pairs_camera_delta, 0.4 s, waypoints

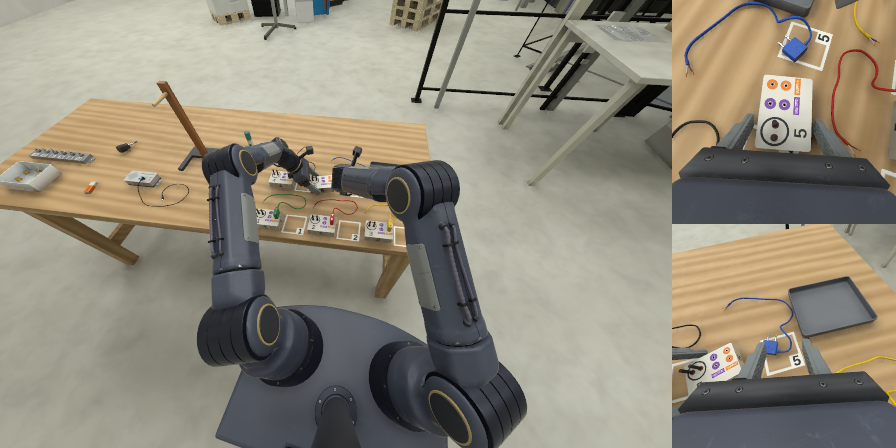R 77 -179 862, 25 -21 95, 94 27 -19, 51. L -82 -172 950, 57 39 72, 12 83 -54, 86. Camera 1523, 0 -55 -84

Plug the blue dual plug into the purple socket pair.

R: position x=-32 y=-1 z=+60 rotation rx=+6.8 ry=+9.2 rz=+8.7 | L: position x=+2 y=+0 z=+1 rotation rx=+1.5 ry=+10.6 rz=-6.9
